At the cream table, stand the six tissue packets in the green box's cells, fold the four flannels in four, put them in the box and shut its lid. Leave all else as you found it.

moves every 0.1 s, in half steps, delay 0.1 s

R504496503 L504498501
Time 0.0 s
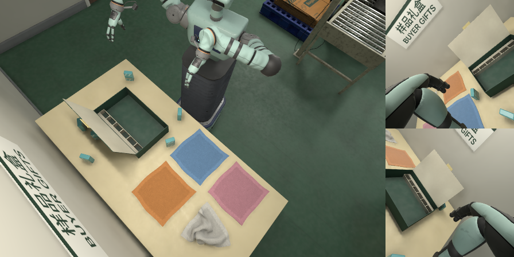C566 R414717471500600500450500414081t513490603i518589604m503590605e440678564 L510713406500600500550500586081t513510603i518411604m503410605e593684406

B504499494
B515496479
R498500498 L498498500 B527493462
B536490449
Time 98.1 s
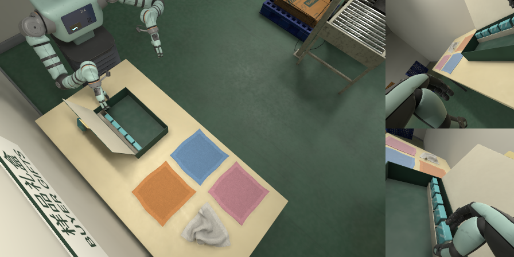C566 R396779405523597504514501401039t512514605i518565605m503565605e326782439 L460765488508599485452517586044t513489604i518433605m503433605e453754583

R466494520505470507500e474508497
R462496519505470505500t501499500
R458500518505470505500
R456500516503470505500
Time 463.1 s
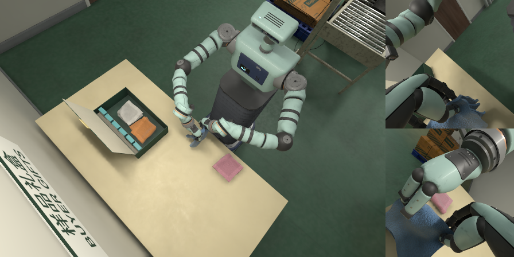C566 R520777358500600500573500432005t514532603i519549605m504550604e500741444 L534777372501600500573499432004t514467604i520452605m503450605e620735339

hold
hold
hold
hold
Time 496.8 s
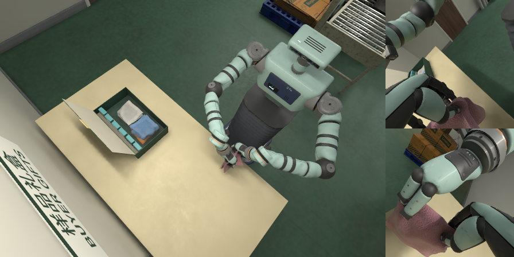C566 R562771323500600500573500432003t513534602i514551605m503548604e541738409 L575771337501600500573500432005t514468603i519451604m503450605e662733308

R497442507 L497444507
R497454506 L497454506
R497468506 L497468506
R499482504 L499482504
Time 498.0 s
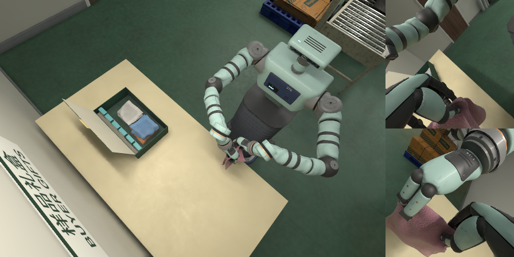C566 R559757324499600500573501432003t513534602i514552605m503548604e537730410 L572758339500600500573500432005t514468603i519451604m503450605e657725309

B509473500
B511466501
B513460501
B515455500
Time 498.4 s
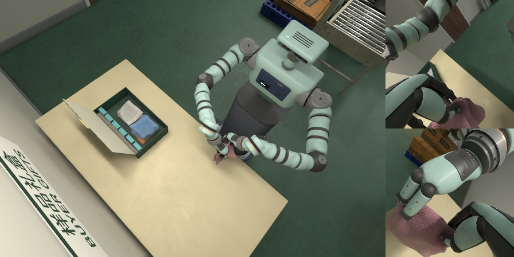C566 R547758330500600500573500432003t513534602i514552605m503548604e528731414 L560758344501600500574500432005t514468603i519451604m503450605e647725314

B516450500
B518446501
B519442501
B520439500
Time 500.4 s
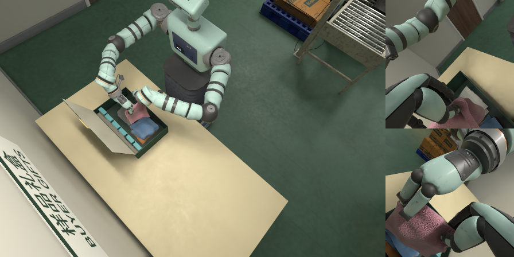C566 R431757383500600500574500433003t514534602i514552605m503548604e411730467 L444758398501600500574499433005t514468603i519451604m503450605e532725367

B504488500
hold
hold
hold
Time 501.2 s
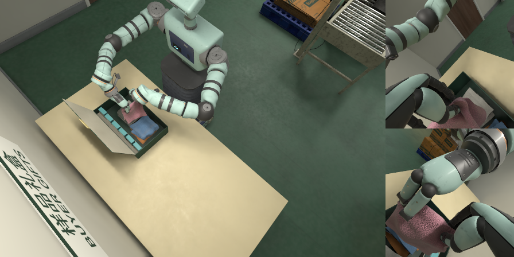C566 R427758384500600500574500433003t514534602i514552605m503548604e406730469 L440758399501600500574500433005t514468603i519451604m503450605e526725370

hold
hold
hold
hold
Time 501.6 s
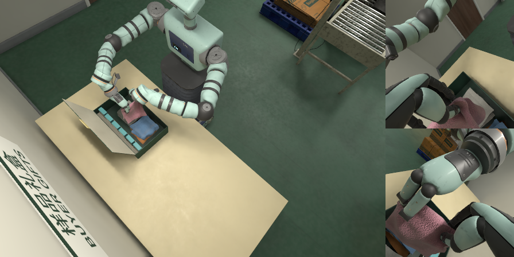C566 R427757385500600500574500433003t514534602i514552605m503548604e406730469 L440758399501600500574500433005t514468603i519451604m503450605e526725370

hold
hold
hold
hold
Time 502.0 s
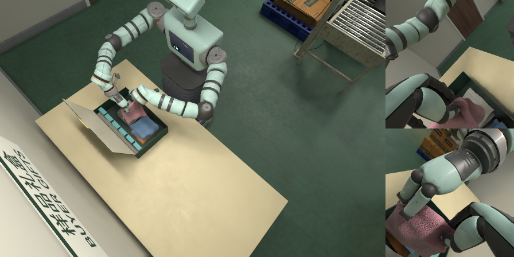C566 R427758385500600500574500433003t514534602i514552605m503548604e406730469 L440758399501600500574500433005t514468603i519451604m503450605e526725370

hold
hold
R499506506498500498500 L499506506498500498500
R496516509497500495500 L496516509496500497500
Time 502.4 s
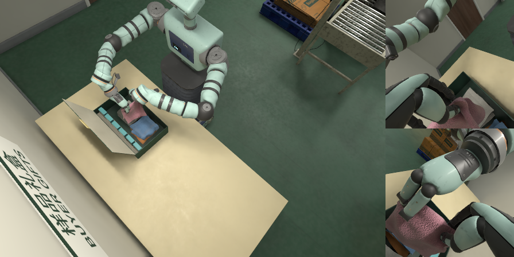C566 R427758385500600500574500433003t514534602i514552605m503548604e406730469 L440758399501600500574499433005t514468603i519451604m503450605e526725370

R493526515493502493500 L493526513493500495500
R493534517491502492500 L493532515491502492500
R491536517491500492500 L493534517491502492500t502476488
R493534515494500491500 L493534515491500492500i498516493
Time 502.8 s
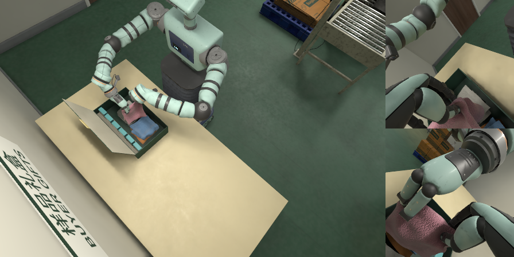C566 R426765387505600495573493432003t513534602i514552605m503548604e403737473 L439765401506600495573493432005t514468603i519452604m503450605e523726371

R494530511494500491500 L496528511493500493500
R496526509493500493500 L499524508493500493500
R497524507493500493500 L499524506493500493500t503475488
R497522506493502493500 L497522506493500495500i499516493m501509496
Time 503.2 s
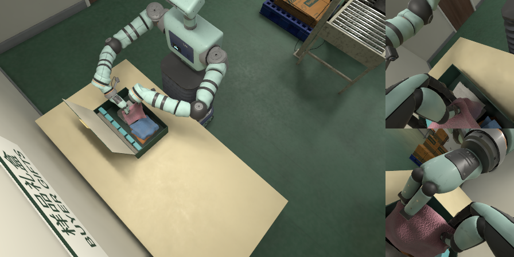C566 R425772389511599490573485433003t514534602i514552605m503549605e401745478 L438772403511599490572485433005t513469604i518452604m503450605e519728372

R497522506493502493500 L497522506493500495500
R497522507493500495500i503480492 L497522506493500493500
R497520507493500495500 L495520507493500493500
R495518507495500495500 L494518509495500495500
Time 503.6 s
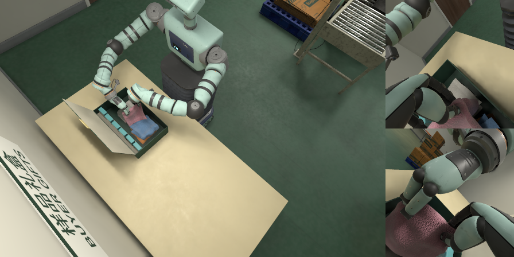C566 R424777390516598485571478434003t514535602i514552605m503549605e401751481 L437777403516597485571478434005t513469604i516452604m504450605e516729374

R492516511497500495500t502521490m500492496 L494516511495500495500m500509496
R491514513497500495500 L492514511495500495500
R491514513495500495500 L490512512496500497500
R490512512 L490512512496500497500
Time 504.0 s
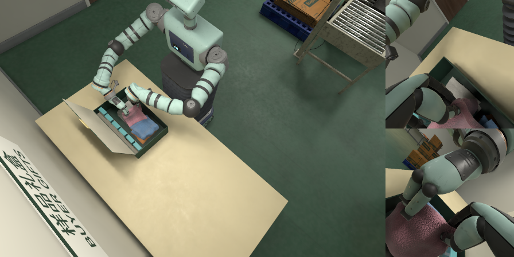C566 R422781391520596482570473434003t514535602i515552605m503549605e401755484 L435782405520596482570473435005t513469604i516452604m503450605e511730376

R490512512496500497500 L490512512496500497500
R490512512496500497500 L490512512496500497500
R490512512498500498500 L491512513496500497500
R490512512498500498500 L491512513
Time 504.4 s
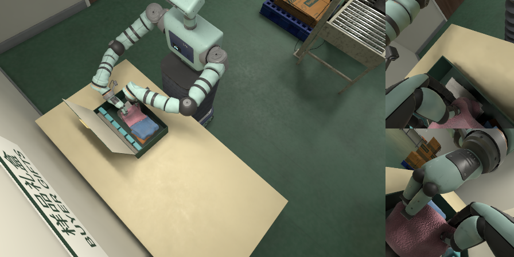C566 R419785394522595479570470435003t514535602i515552606m503549605e401758487 L432785408522595479570470435005t513469604i516453604m503451605e507731378

R491512513498500498500 L490512512498500500500
R492510511498500498500 L490510512498500498500
R495504507 L497504507
L501500504498500500500
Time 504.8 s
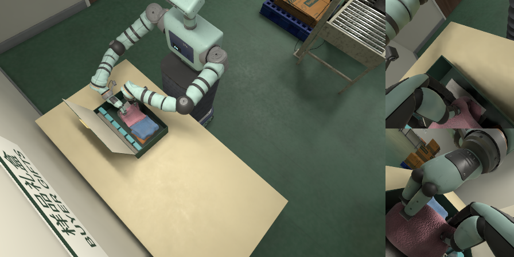C566 R417788396524595478569468436003t514535602i515552606m503549605e401761490 L430788410524595478569468435005t513469604i516453604m503451605e504732380

hold
L502496500
L502496500
hold
hold
R502496500
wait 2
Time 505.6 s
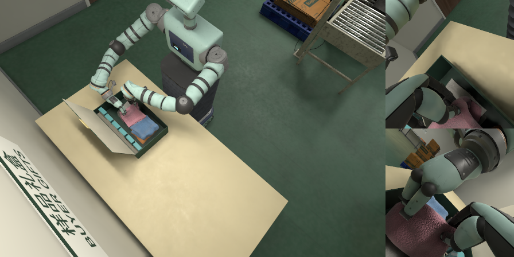C566 R417788396524595478569468436003t514535602i515552606m503549605e401761490 L430788410524595478569467436005t513469604i516453604m503451605e503732381

R497504506498500500500 L497504506
R492510511496500497500 L492510511498500498500
R490512512 L490512512
R490512512498500498500 L489512514496500497500
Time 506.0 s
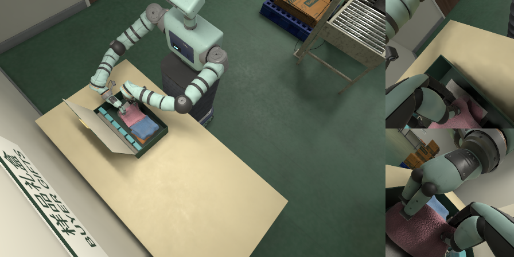C566 R415790397525594477569466436003t514535602i515552606m503549605e401762491 L429790411525594477569466436005t513469604i516453604m503451605e502733382

R490512512498500498500 L491512513
R490510512498500498500 L491510513498500500500
R491510513 L492510511498500498500
R492512511498502498500 L492512511496500497500
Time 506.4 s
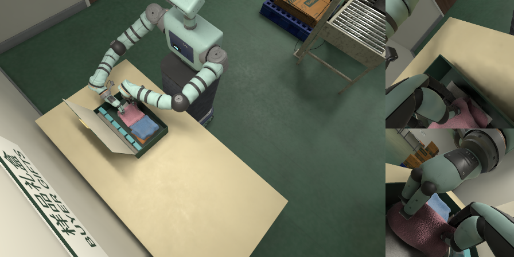C566 R413793400526593476569464437003t514535602i515552606m503549605e401764493 L426793414526593476568464436005t513469604i516453604m503451605e498734385

R492512511496502497500 L492512511
R492510511 L492510511498500500500
R492510511498500498500 L492510511498500498500
R492510509 L492510511498500498500
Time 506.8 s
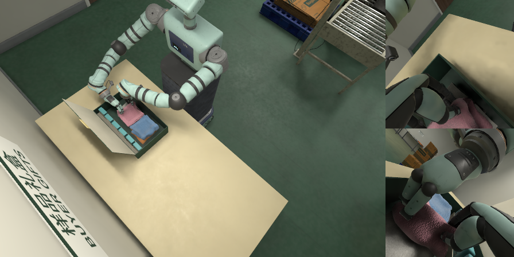C566 R410797402528592474567462437003t514535602i515552606m503549605e402766496 L423797416528592474568462437005t513469604i516453604m503451605e494736389

R494508509498500500500 L492510509
R494508509498500500500 L494508509498500500500
R495508507498500498500 L497506507
R495506507 L497506507498500500500
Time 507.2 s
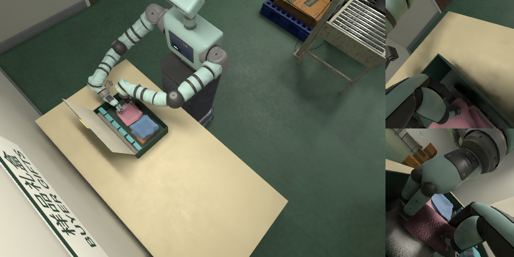C566 R408799404529592473567460437003t514535602i515552606m503549605e402768497 L421799418529592473567461437005t513469604i516453604m503451605e492738392

R497506507 L497506507
R497506507498500500500 L495506507498500500500
R495504507 L495506507
R495504507 L497504507
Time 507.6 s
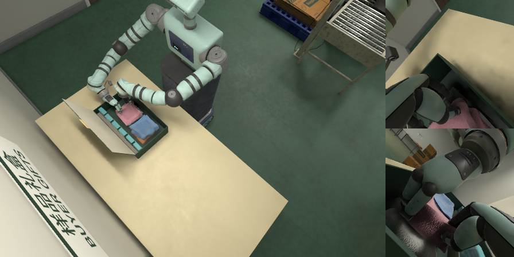C566 R407801405530591472567459438003t514535602i515552606m503549605e402768497 L420801419529592472567460438005t513469604i516453604m503451605e490738393

R497502506 L497502506
R497500506 L497502506
R499500504 L499500506
R499500504 L499498504
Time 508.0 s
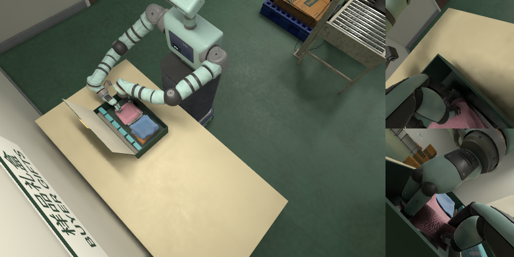C566 R405802406530591472567459438003t514535602i515552606m503549605e402769498 L419802421529592472567460438005t513469604i516453604m503451605e489739396

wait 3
L504498501
hold
Rt502520491 Lt503475488
Rt501511495i502486495m501496498 L502496500t502483493i501509496m500505498
R504494501t499498500i503496498m501502499 Lt501497499i501499500m500499500
Rt499490502i502501499m501504500 Lt500505501i501494501m500496501
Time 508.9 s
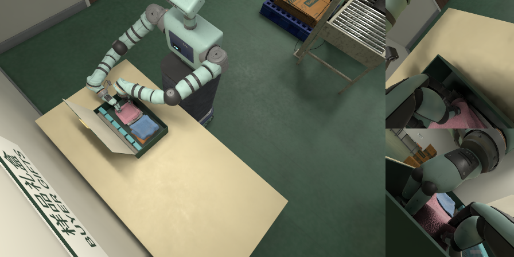C566 R405802407530591472567459438003t514535602i515552606m503549605e402769498 L418802421529592472567460438005t513469604i516453604m503451605e488739396

R502496500t498490502i502501499m500504500 L504496501t499506501i500494501m501496501
Rt498491502i501501500m500503501 Lt499505500m501497500
Rt498494501 Lt499504500
Rt499499500 Lt500502500
